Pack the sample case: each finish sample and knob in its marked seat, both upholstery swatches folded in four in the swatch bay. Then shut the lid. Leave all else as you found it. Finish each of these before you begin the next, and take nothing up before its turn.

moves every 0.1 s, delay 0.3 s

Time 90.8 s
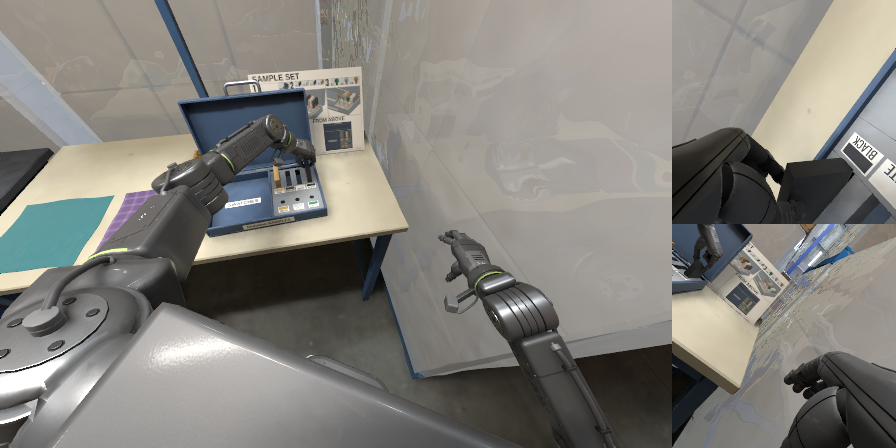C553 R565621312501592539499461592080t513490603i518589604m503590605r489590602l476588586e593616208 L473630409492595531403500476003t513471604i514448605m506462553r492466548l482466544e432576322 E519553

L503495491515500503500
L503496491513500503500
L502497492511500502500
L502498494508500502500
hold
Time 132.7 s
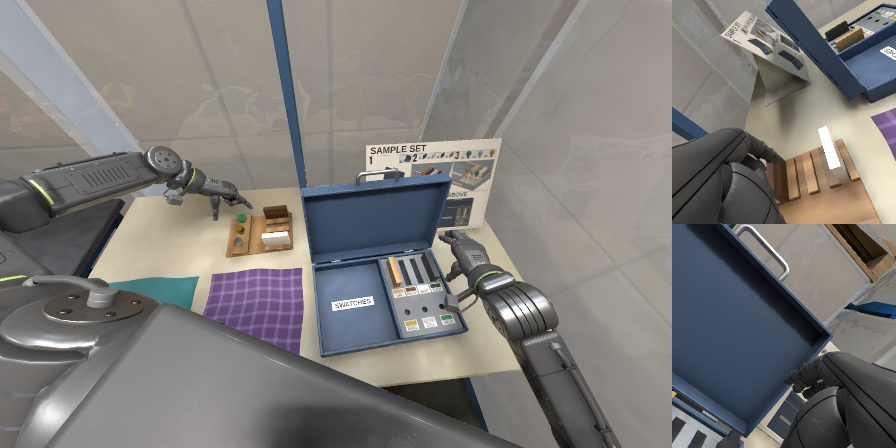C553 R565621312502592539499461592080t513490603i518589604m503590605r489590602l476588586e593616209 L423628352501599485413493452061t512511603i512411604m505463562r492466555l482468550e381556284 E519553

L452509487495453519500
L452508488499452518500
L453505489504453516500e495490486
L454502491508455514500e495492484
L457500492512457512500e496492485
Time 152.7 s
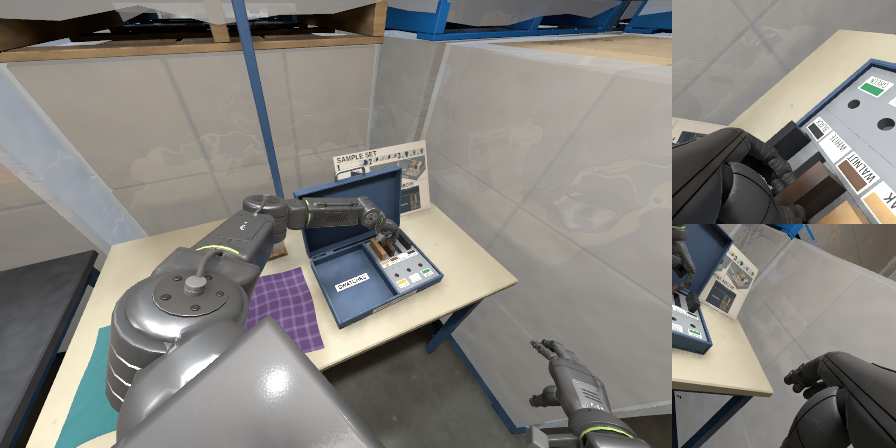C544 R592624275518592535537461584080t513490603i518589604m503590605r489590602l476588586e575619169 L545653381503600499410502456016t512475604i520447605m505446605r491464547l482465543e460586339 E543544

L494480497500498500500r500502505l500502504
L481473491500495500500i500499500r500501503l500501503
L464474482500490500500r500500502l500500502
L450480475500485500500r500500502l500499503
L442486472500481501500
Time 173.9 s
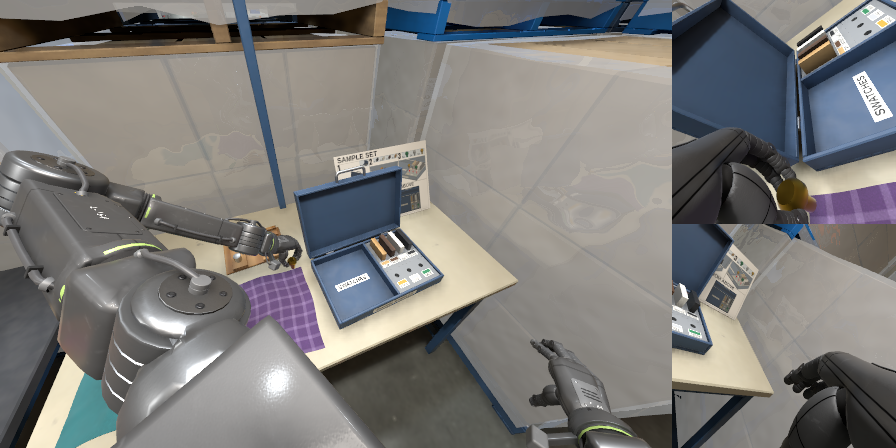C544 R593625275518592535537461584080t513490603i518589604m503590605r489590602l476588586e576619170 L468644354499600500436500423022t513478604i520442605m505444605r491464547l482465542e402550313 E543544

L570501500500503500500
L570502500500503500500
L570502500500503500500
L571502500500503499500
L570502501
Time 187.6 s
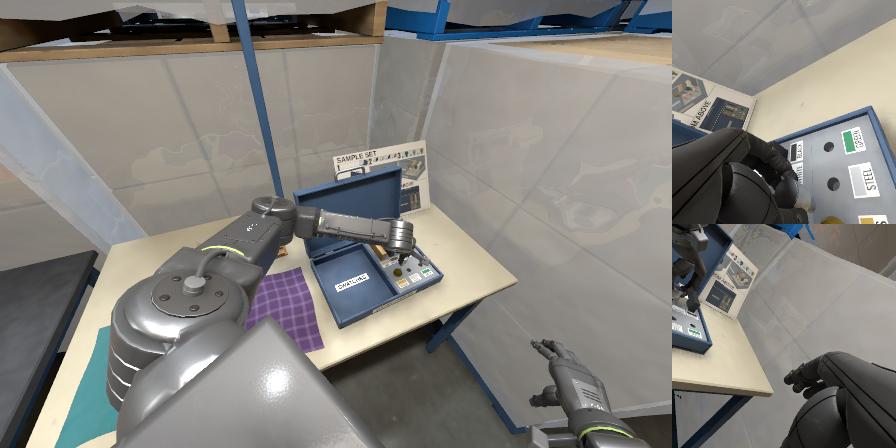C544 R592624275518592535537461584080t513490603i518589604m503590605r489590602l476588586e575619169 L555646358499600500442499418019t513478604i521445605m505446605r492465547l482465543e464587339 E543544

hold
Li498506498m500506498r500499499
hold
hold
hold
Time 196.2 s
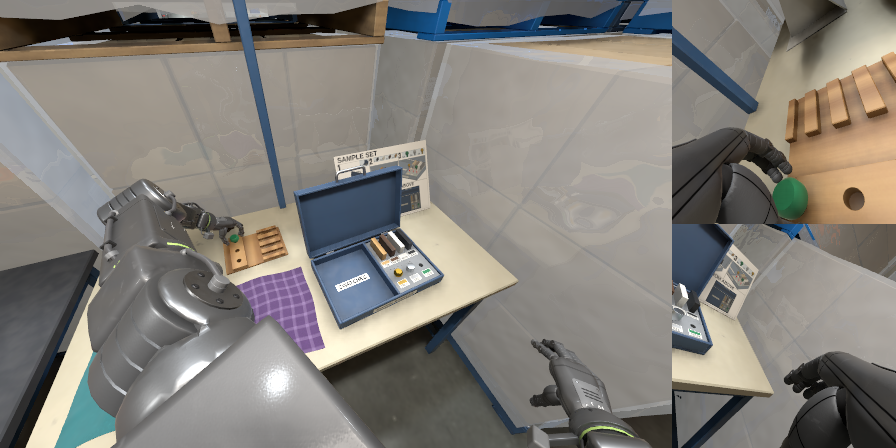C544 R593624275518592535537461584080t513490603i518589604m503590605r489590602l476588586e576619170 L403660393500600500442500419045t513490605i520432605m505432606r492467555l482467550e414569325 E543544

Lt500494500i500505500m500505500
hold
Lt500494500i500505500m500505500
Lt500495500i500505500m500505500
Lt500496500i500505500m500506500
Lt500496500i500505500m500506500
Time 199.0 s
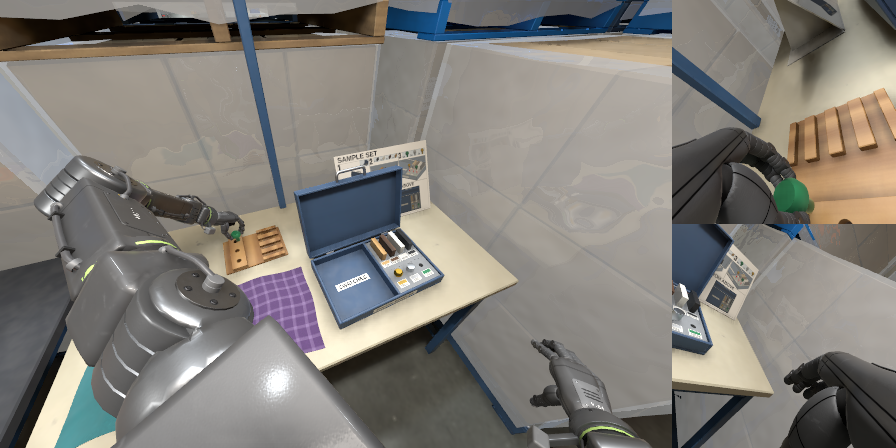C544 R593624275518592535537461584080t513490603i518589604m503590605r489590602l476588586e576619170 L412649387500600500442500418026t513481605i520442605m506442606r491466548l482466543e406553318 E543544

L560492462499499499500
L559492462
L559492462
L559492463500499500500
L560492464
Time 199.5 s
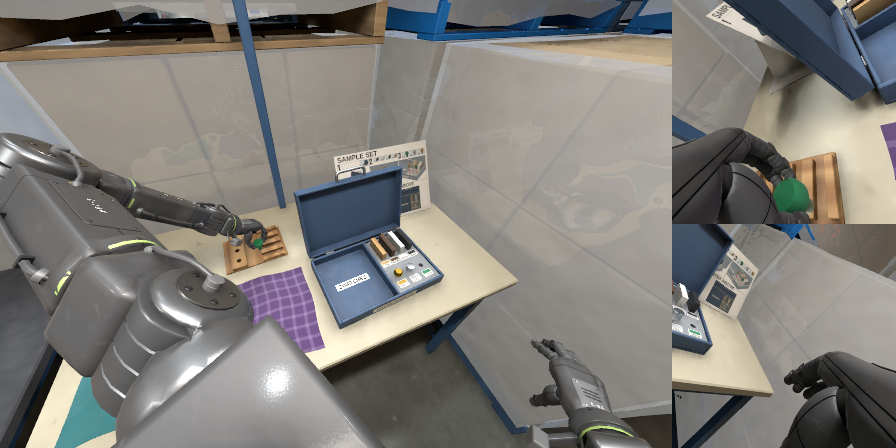C544 R593624275518592535537461584080t513490603i518589604m503590605r489590602l476588586e576619170 L437644372500600501443501418026t513481605i520442605m506442606r492465547l482465542e402543312 E543544

L561493467
L563494472499499499500
L565495482
L567497491
L568499500500499500500
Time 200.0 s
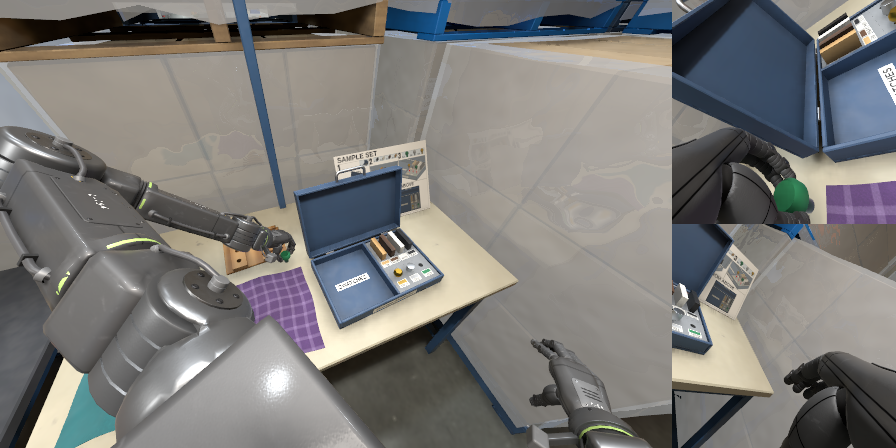C544 R593624276518592535537461584080t513490603i518589604m503590605r489590602l476588586e576619170 L463641357499600501445500417026t513481605i520442605m506442606r492465547l482465542e404543314 E543544

L569501505
L569501508
L569501508500499499500
L569501508
L569501508501499500500
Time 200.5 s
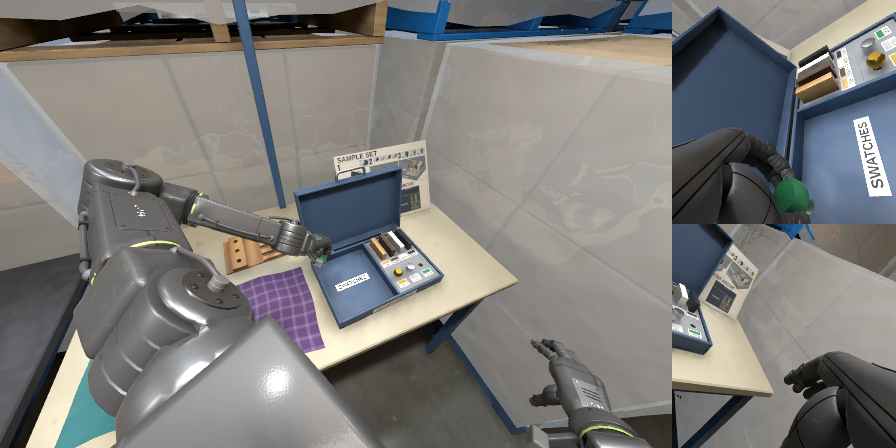C544 R593624275518592535537461584080t513490603i518589604m503590605r489590602l476588586e576619170 L492640354500600500446500416026t513481605i520442605m506442606r492465547l482465542e413560326 E543544

L568501509501499500500
L568501510
L568501510501499499500
L568502510501499499500
L568503510
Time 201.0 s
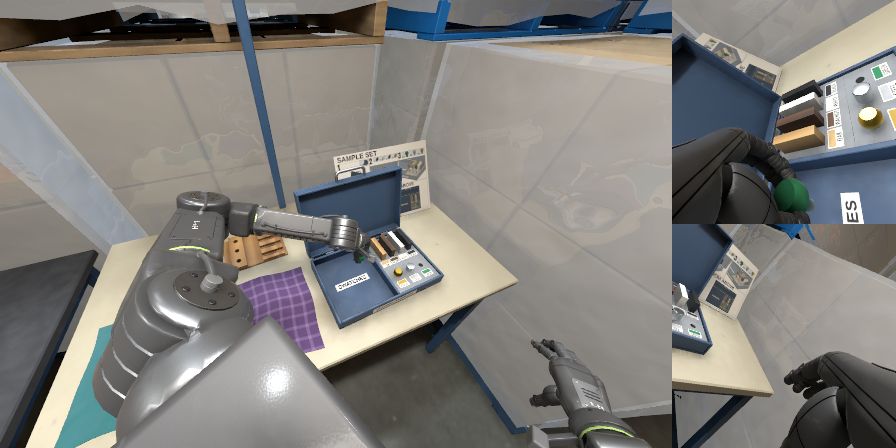C544 R593624275518592535537461584080t513490603i518589604m503590605r489590602l476588586e576619170 L521641357499600500447499415026t513481605i520442605m506442606r492465547l482465542e435581335 E543544

L568504509501499500500e570511499
L567509506501499500500
L563513503
L551519500
L536521498
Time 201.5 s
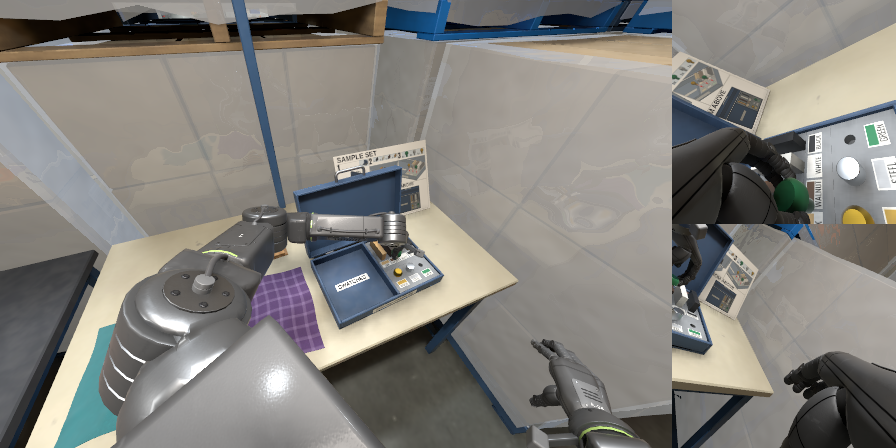C544 R593624275518592535537461584080t513490603i518589604m503590605r489590602l476588586e575619170 L551643362500600499448499414026t513481605i520442605m506442606r492465547l482465542e463591336 E543544

L519515498
L508508499
L501502500501499499500
hold
hold
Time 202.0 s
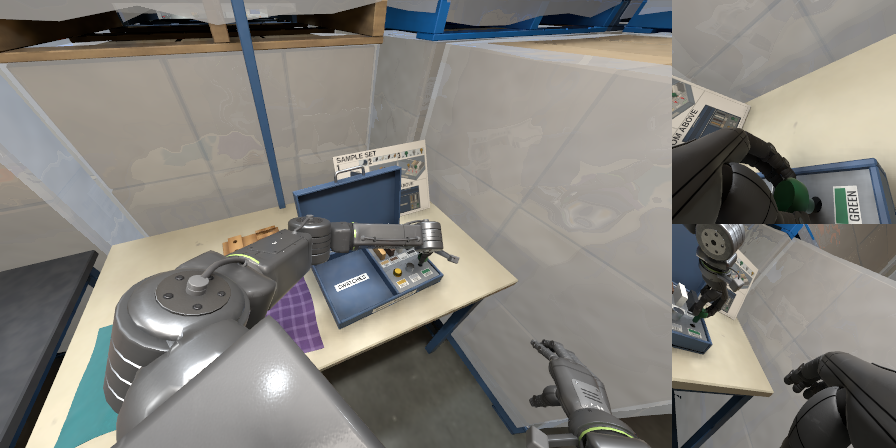C544 R592624275518592535537461584080t513490603i518589604m503590605r489590602l476588586e575619170 L571650362499600499449499414026t513481605i520442605m506442606r492465547l482465542e484595331 E543544

hold
hold
L498500500
L497500501
hold
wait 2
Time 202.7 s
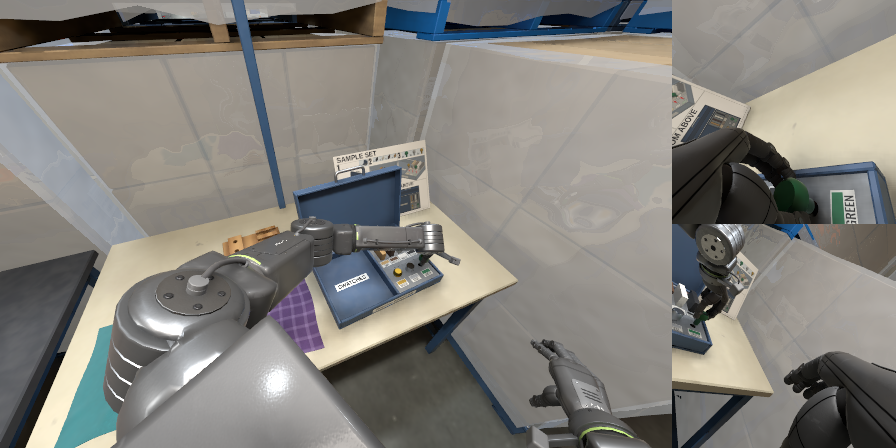C544 R592624275518592535537461584080t513490603i518589604m503590605r489590602l476588586e575619170 L572651362500600500450500414026t513481605i520442605m506442606r492465547l482465542e485595331 E543544

hold
L500500499501500500500
L500502499502500501500
L500505499
L500506499
L499507499
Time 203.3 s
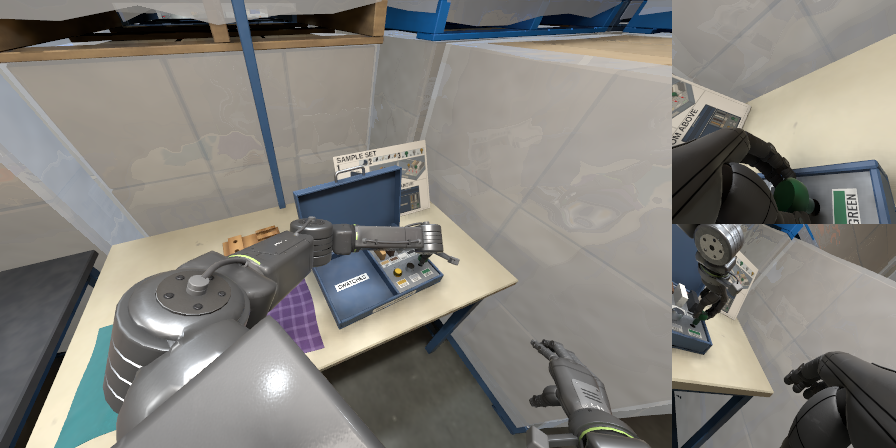C544 R592624275518592535537461584080t513490603i518589604m503590605r489590602l476588586e575619169 L572651362500600501449500414026t513481605i520442605m506442606r492465547l482465542e485595331 E543544

L499507499
L499506499
L499506499501500500500
L499506499
L499507499
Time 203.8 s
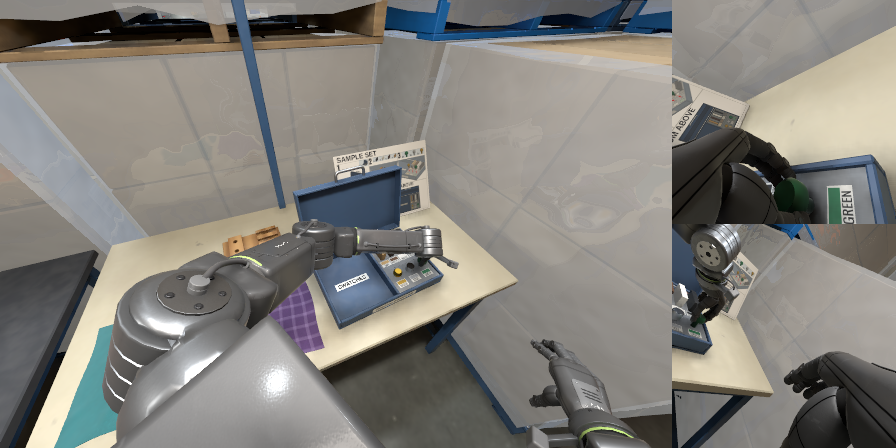C544 R592624275518592535537461584080t513490603i518589604m503590605r489590602l476588586e575619169 L572654362499600502450501414026t513481605i520442605m506442606r492465547l482465542e486596330 E543544

L499506499
Lt499487497i500505500m499508497r500499500
L499501500
hold
hold
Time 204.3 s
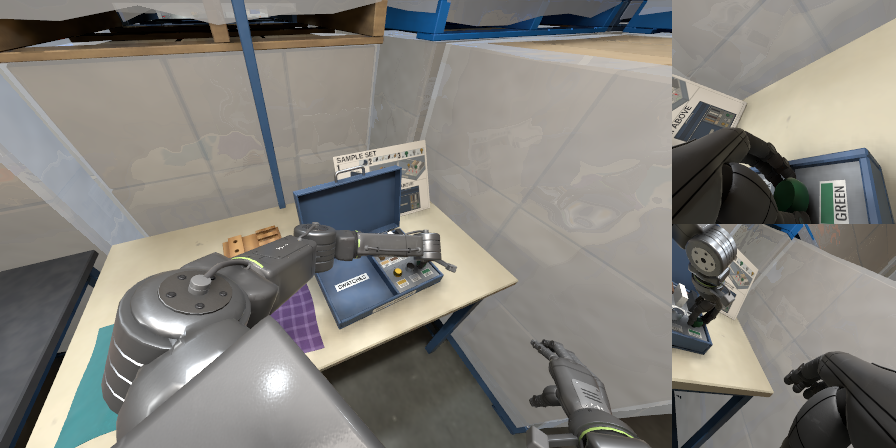C544 R592624275518592535537461584080t513490603i518589604m503590605r489590602l476588586e575619169 L572657362499600502449502414026t513481605i520442605m506442606r492465547l482465542e487597329 E543544

Lt500491498i500503499m500506498
Lt500497499i500501499m500502499
Lt500501500i500499500m500499500
Lt500501500i500498500
L499500499t500501500i500498500m500498500
Lt500502500i500497500m500497500
Lt500505500i500493500m500494500r500501501l500500501
Lt500506500i500493500m500493500l501502502
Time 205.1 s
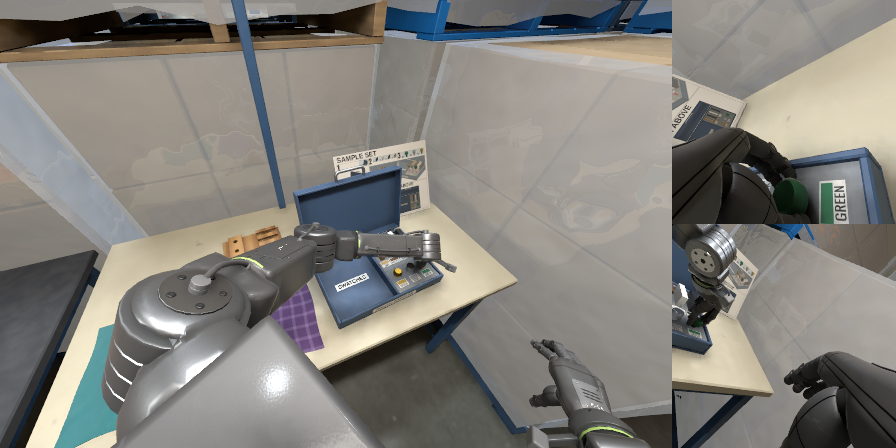C544 R592624275518592535537461584080t513490603i518589604m503590605r489590602l476588586e575619170 L572657362499600502450502414029t512483605i520441606m505441605r492464547l482465542e487597329 E543544

Lt500504500m500495500r500502505l500501503
Lr500501504l500501505
L499497500l500501504
L496486499r500500502l500500503
L491475499
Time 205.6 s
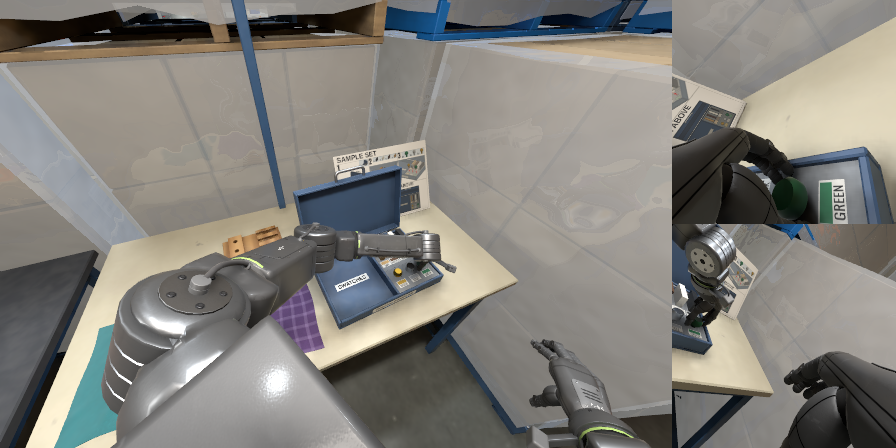C544 R592624275518592535537461584080t513490603i518589604m503590605r489590602l476588586e575619170 L572658362499600503450502414042t512488605i520433606m505433605r492466550l482466545e487598329 E543544

L474470496500498500500r500500502l500500501e472490515
L457474494499496500500e457491516
L442482492499494500500r500500502l501500501e445493514
L435490491499493499500l501500501e440494509
L432495490499492499500
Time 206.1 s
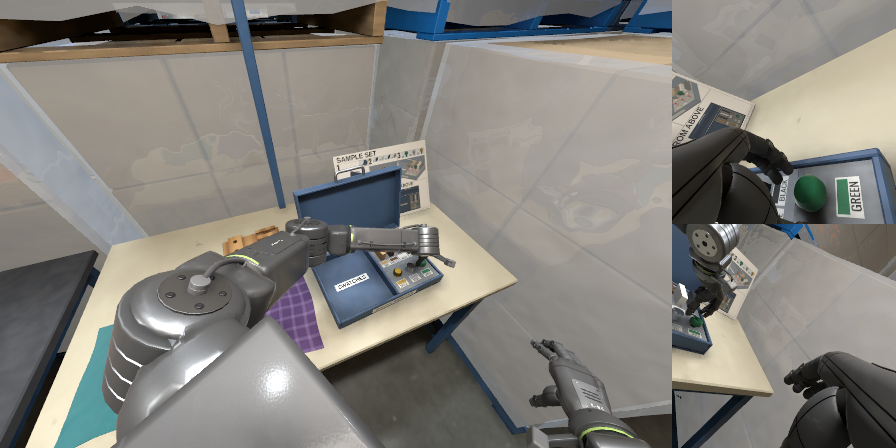C544 R592624275517592535537461584080t513490603i518589604m503590605r489590602l476588586e575619169 L567650362499600503451502413043t512489605i520433605m505433605r492466553l481467549e482596331 E543544

L431497490499491499500r500500501
L431498490499491500500
L431499490500490500500
L431499491500490500500
L431499490499489500500
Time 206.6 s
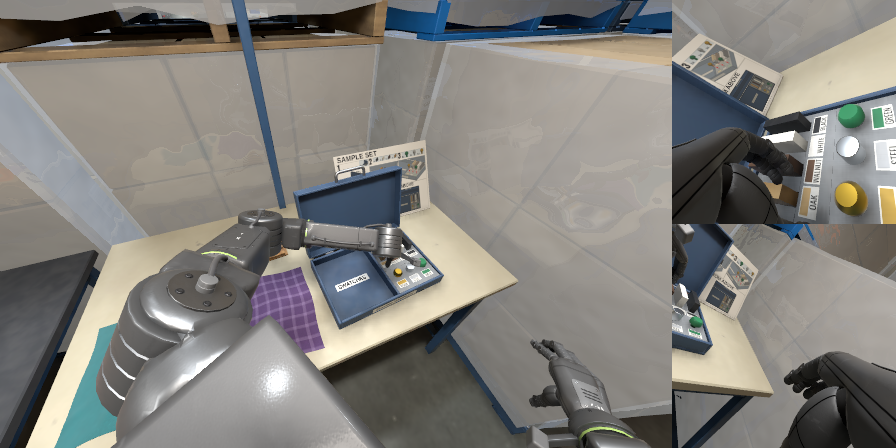C544 R593625275518592535537461584080t513490603i518589604m503590605r489590602l476588586e575619169 L540646358501600502461502408043t512489605i520433605m505433605r492466555l482467550e457593335 E543544

L432499491499489499500
L432499491499489499500
L432499491499489499500
L431499491499488500500
L431498492500488500500
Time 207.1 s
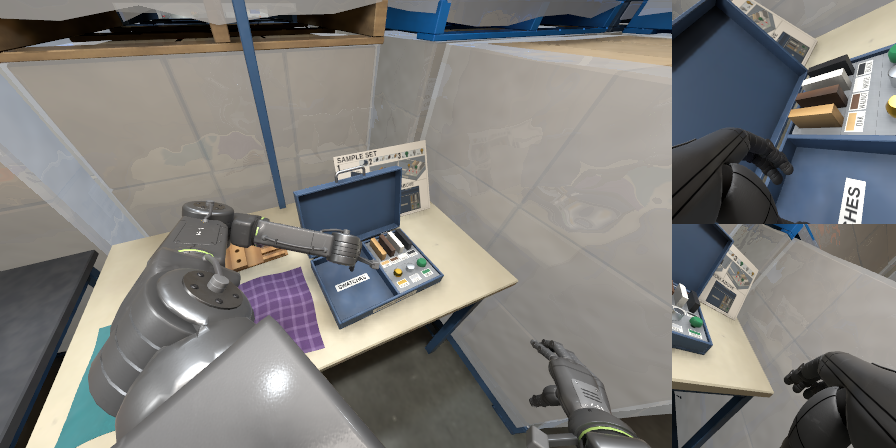C544 R593625275518592535537461584080t513490603i518589604m503590605r489590602l476588586e576619169 L511646355502600502475502403043t512489605i520433605m505433605r492466555l482467550e432584332 E543544

L431499493500488500500
L432500497499488499500
L432501502499488499500
L433502510499488499500
L434502515500488499500e488464484
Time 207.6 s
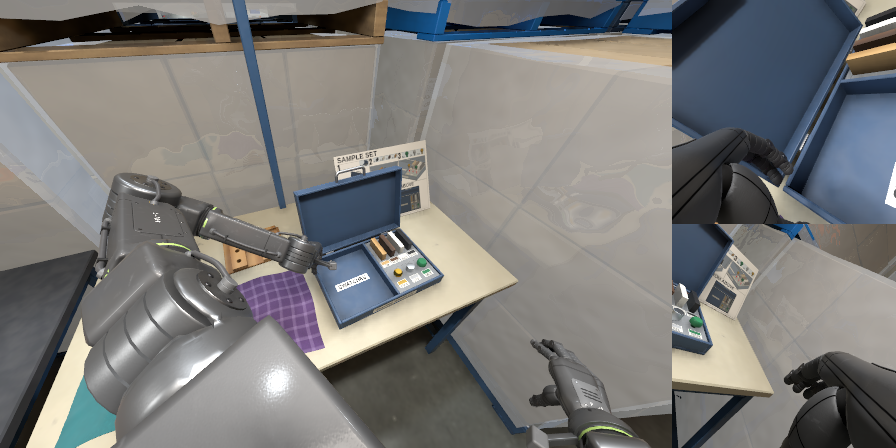C544 R593625275518592535537461584080t513490603i518589604m503590605r489590602l476588586e576619170 L481646352503600502492502400043t512489605i520433605m505433605r492466555l482467550e414565326 E543544

L435503519500488499500
L435504520500489499500
L435504521500489500500
L435504521500489500500
L436503521500490500500
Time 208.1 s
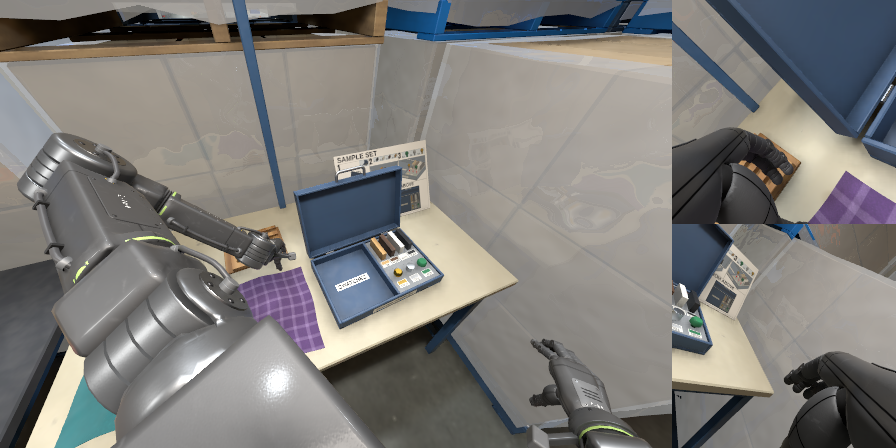C544 R593624276518592535537461584080t513490603i518589604m503590605r489590602l476588586e576619170 L453647358505600502510502401043t512489605i520433605m505433605r492466555l482467550e408547320 E543544

L436503521500490500500
L436503521500491500500
L436504521500492499500
L437506521500493500500
L440508520500493500500
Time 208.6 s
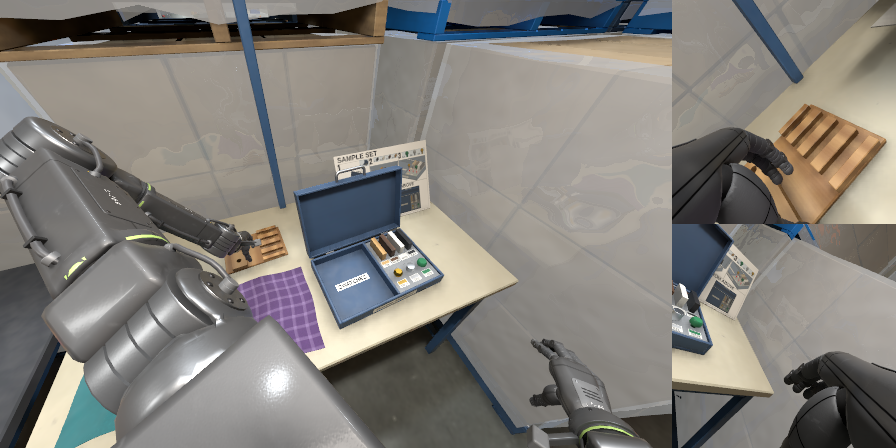C544 R593624275518592535537461584080t513490603i518589604m503590605r489590602l476588586e576619170 L425649368506600502525501403043t512489605i520433605m505433605r492466555l482467550e406540316 E543544

L450511516500494500500
L462512512
L478509506
L491504502501499501500
hold
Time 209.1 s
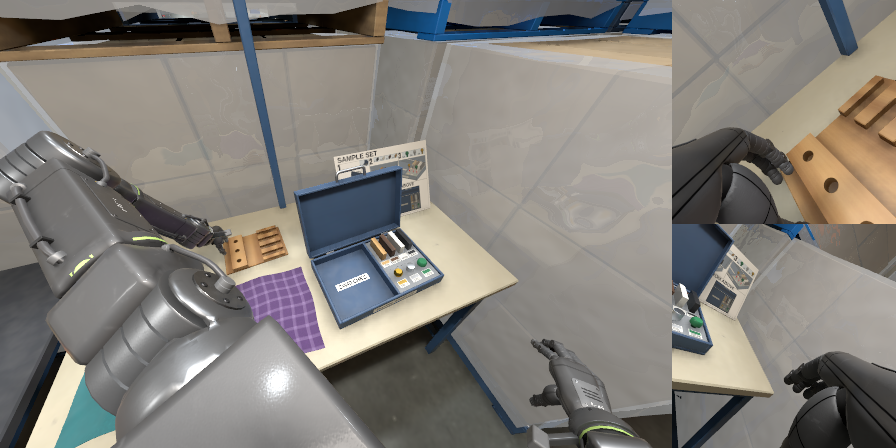C544 R593624275518592535537461584080t513490603i518589604m503590605r489590602l476588586e576619170 L400653377507600502535499406043t512489605i520433605m505433605r492466555l482467550e405544316 E543544

hold
hold
L500500499
hold
hold
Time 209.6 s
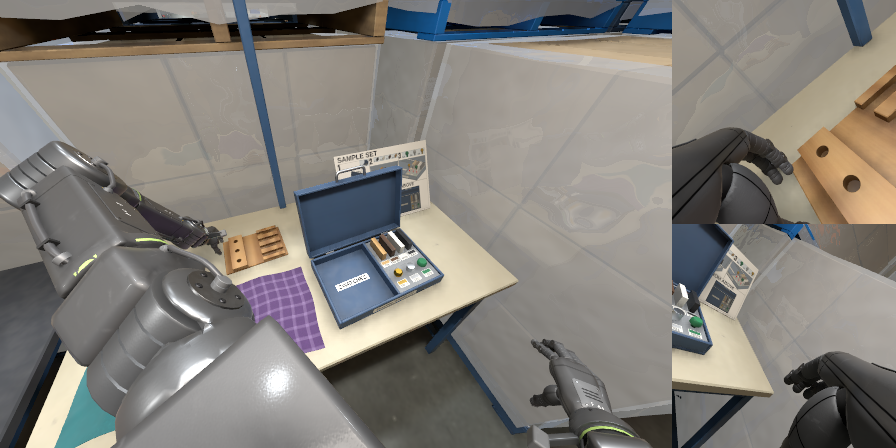C544 R593624275518592535537461584080t513490603i518589604m503590605r489590602l476588586e576619170 L396655378506600503536500407043t512489605i520433605m505433605r492466555l482467550e405548316 E543544

L501506499500496500500
L501512499500493500500
L501518499500491500500
L501519500500490500500
L503519500500490500500
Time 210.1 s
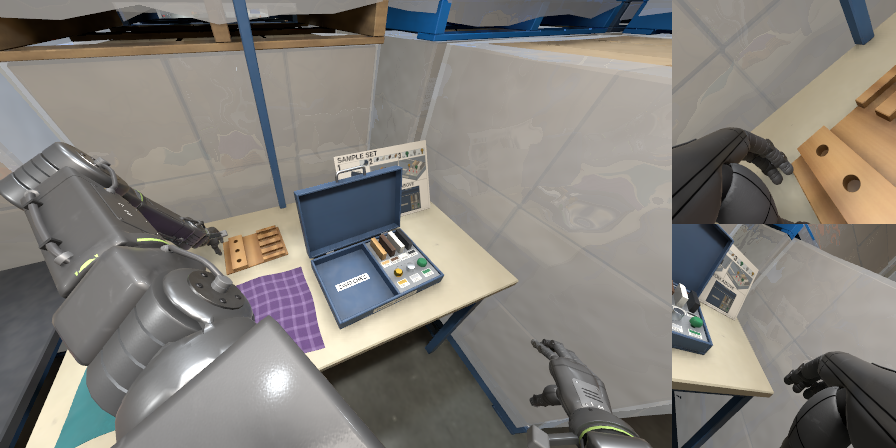C544 R593624275518592535537461584080t513490603i518589604m503590605r489590602l476588586e576619170 L397656379506600503538500408043t512489605i520433605m505433605r492466555l482467550e405548316 E543544

L505516501500491500500
L508510502
L512504503
L518500506
L524499508
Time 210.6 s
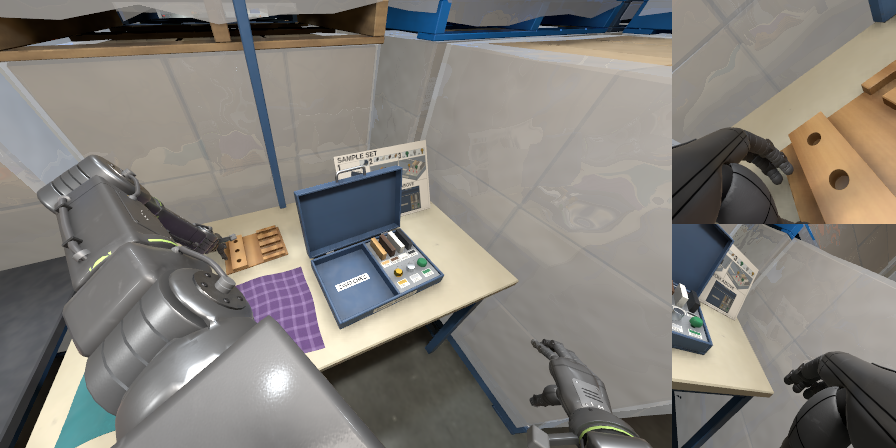C544 R593624275518592535537461584080t513490603i518589604m503590605r489590602l476588586e576619170 L398664379506600504551500414043t512489605i520433605m505433605r492466555l482467550e408555320 E543544

L529499511500501500500
L531499512500502500500t501499500i500501500
L532499513
L533499512500502500500
L533499512
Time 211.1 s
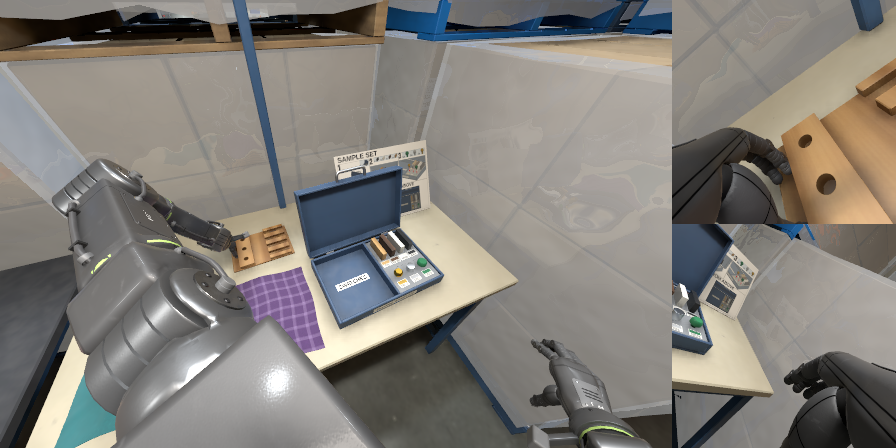C544 R593624275518592535537461584080t513490603i518589604m503590605r489590602l476588586e576619170 L407665383506600503551500414043t512488605i520433605m505433605r492466555l482467550e409557322 E543544

L533499512501502500500
L533499512
L533499513500502500500
L534499513t501500500i499500500
L532499512500502500500
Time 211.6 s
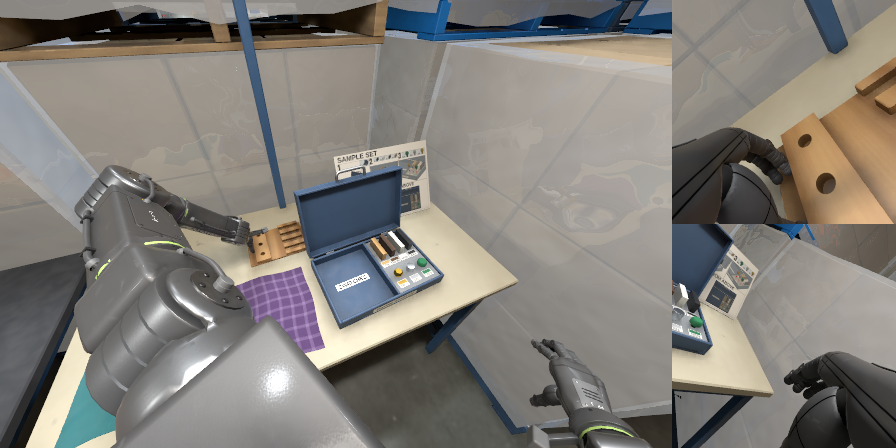C544 R593624275518592535537461584080t513490603i518589604m503590605r489590602l476588586e576619170 L421665388506600503549500413042t512488604i520434605m505433605r492466555l482467550e411561324 E543544

L528499511
L523499508
L516496505i501500500
L510493502
L500484499
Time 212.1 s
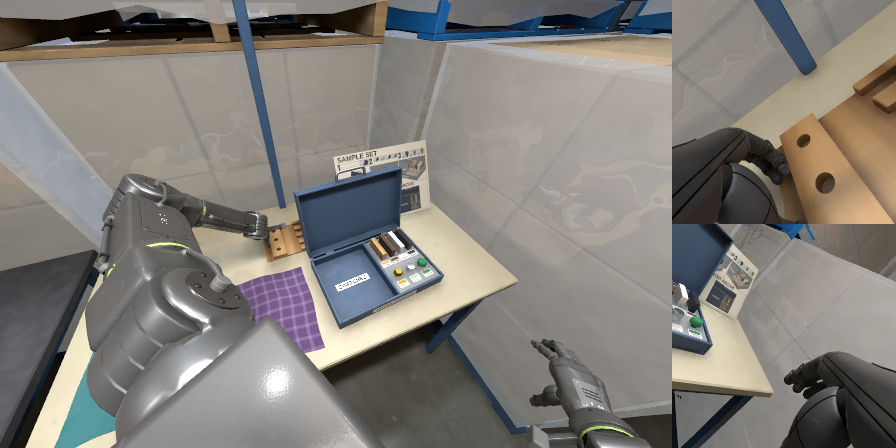C544 R593624275518592535537461584080t513490603i518589604m503590605r489590602l476588586e576619170 L434665394506600503547500412041t513488604i519434605m505433605r492466555l482467550e415566326 E543544

L492473495
L485461489500503500500
L483453482500506501500t499500500
L489454473499512502500
L496460467499517503500
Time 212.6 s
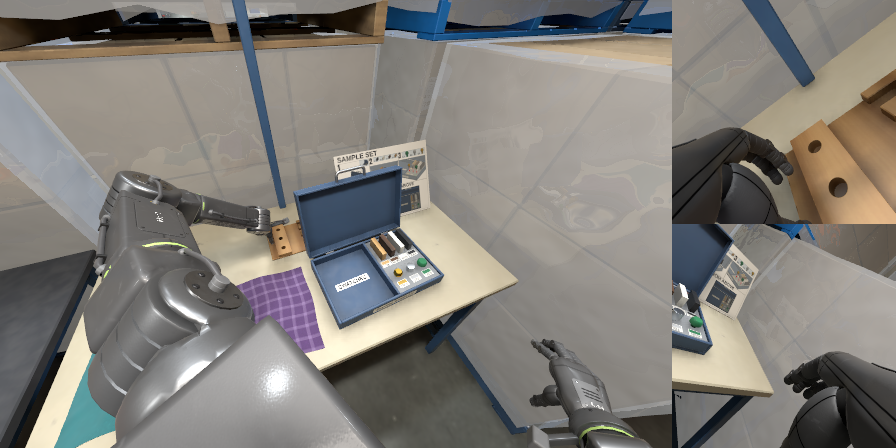C544 R593624275518592535537461584080t513490603i518589604m503590605r489590602l476588586e576619169 L436659394506600503547500412041t513488605i520434605m505433605r492466555l482467550e414565326 E543544

L501468466498519504500
L503475469498517504500
L503481475498514503500
L502486482499510502500
L501491489
